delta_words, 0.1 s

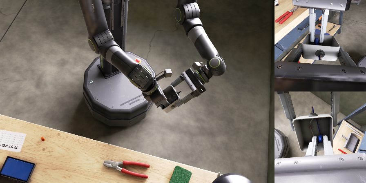R 187 1077 575, 56 83 -4, 31 -25 -92, 16. L 226 1072 602, -77 50 -41, -32 25 91, 85. Camera 1117, 6 87 50, 100 -7 0

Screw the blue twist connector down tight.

R right 0 close 16 L right 0 close 10
